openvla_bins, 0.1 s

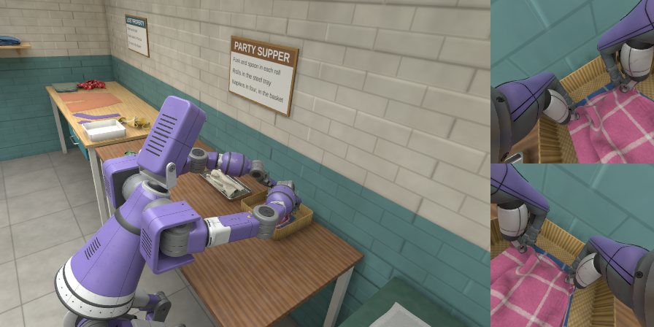R 212 237 1491, -16 83 53, 73 -26 63, 0, tips 15 34 125, 18 49 125, 5 49 124, -13 46 122. L 146 191 1566, -2 93 37, -82 20 -54, 0, tips 14 -35 125, 18 -49 125, 4 -47 125, -13 -47 121. Base. Camera 937, 7 -88 -46

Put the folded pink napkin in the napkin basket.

130 129 130 128 128 128 0 128 128 128 128 128 128 128 128 128 128 128 128 130 129 130 128 128 128 0 128 128 128 128 128 128 128 128 128 128 128 128 128 128 128
